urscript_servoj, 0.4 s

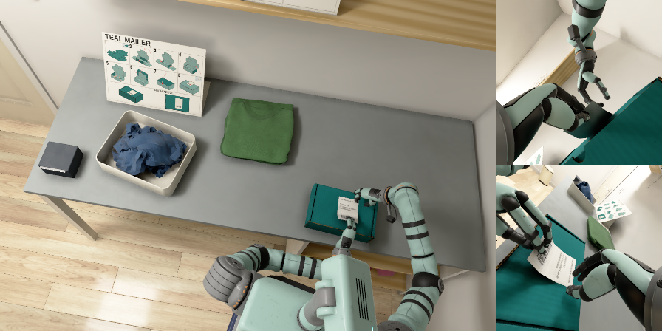R joints 55 34 -28 84 106 -97 -8, 544 -108 119, -1 0 -100, 21 98 0, 18, tips 12 24 105, 18 54 105, 3 55 105. L joints 38 -2 -70 85 -39 -108 120, 463 -85 109, 89 12 -43, -43 -6 -90, 0, tips 14 -36 103, 18 -42 105, 2 -43 105. Torso joints 243. Base. Camera -116 164 1496, 42 11 -90, 36 -93 5
servoj([0.9602, 0.5982, -0.4893, 1.4702, 1.8414, -1.7008, -0.1374]) # right
rq_move(199) # right
set_thumb([0.012, 0.024, 0.105]) # right
set_index([0.018, 0.054, 0.105]) # right
set_middle([0.003, 0.055, 0.105]) # right
servoj([0.6700, -0.0279, -1.2285, 1.4922, -0.6774, -1.8914, 2.0972]) # left
rq_move(255) # left
set_thumb([0.014, -0.036, 0.103]) # left
set_index([0.018, -0.042, 0.105]) # left
set_middle([0.002, -0.043, 0.105]) # left
set_torso([0.243])
set_base([0.000, 0.000, 0.0000])

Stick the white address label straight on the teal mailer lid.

servoj([0.9572, 0.5536, -0.5105, 1.4713, 1.7860, -1.6686, -0.1252]) # right
rq_move(198) # right
set_index([0.018, 0.055, 0.106]) # right
servoj([0.6801, -0.0269, -1.2754, 1.4386, -0.6665, -1.9339, 2.1790]) # left
set_thumb([0.016, -0.057, 0.092]) # left
set_index([0.016, -0.024, 0.095]) # left
set_middle([0.004, -0.035, 0.101]) # left
set_base([0.000, 0.000, -0.0002])
